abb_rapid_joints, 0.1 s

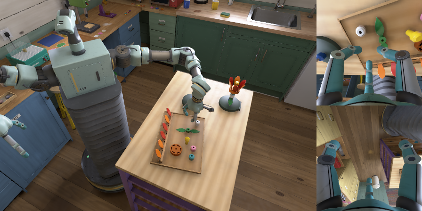R joints -17 128 31 111 -85 103 94, 377 -352 347, 0 0 -100, 0 100 0, 142, tips 0 -82 147, 71 41 147, -71 41 147. L joints 73 74 -75 98 -130 116 -40, 413 471 101, -10 -2 -99, 90 -42 -8, 41, tips 0 29 147, 25 -14 147, -24 -14 147. Torso joints 405. Base. Camera 995 -51 991, -61 32 -73, 46 89 0
T_ROB_R: MoveAbsJ [-16.6,128.0,30.9,111.2,-85.1,102.9,93.5], vmax, fine, tool0;
T_ROB_R: g_MoveTo 142.1;
T_ROB_R: Set_thumb [0.0,-81.8,146.7];
T_ROB_R: Set_index [70.7,40.8,146.7];
T_ROB_R: Set_middle [-70.7,40.8,146.7];
T_ROB_L: MoveAbsJ [73.4,74.0,-74.6,98.4,-130.3,116.3,-39.9], vmax, fine, tool0;
T_ROB_L: g_MoveTo 41.4;
T_ROB_L: Set_thumb [0.0,29.2,146.9];
T_ROB_L: Set_index [24.7,-14.4,146.6];
T_ROB_L: Set_middle [-24.5,-14.3,146.7];
Set_torso [404.5];
Set_base [0.0,0.0,0.0];

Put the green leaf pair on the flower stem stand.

T_ROB_L: MoveAbsJ [69.1,71.2,-73.1,101.6,-130.8,106.8,-36.5], vmax, fine, tool0;
T_ROB_L: g_MoveTo 41.5;
T_ROB_L: Set_thumb [0.0,28.8,146.8];
T_ROB_L: Set_index [24.9,-14.4,146.7];
T_ROB_L: Set_middle [-23.9,-14.2,146.2];
Set_base [0.1,-0.1,0.0];
